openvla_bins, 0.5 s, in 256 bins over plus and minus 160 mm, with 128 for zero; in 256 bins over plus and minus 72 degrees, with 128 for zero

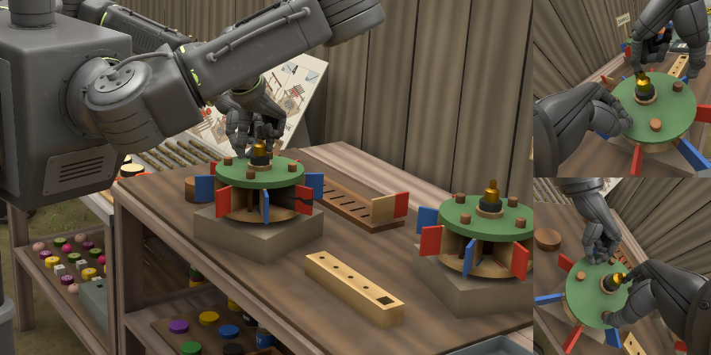R -19 -50 1555, -9 95 29, 64 -17 75, 41, tips 13 2 105, 12 76 106, 6 36 62, -9 33 55, -18 32 50. L -40 -44 1647, -1 100 -6, -100 -1 -2, 0, tips 17 -33 103, 14 -45 103, 6 -37 60, -8 -34 54, -18 -33 48. Base. Camera 705, 3 -93 -36

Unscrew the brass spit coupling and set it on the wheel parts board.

133 126 145 132 134 126 131 128 128 128 128 128 128 128 128 128 128 128 128 128 128 128 128 128 128 128 128 128 19 128 128 128 128 128 128 128 128 128 128 128 128 128 128 128 128 128 128
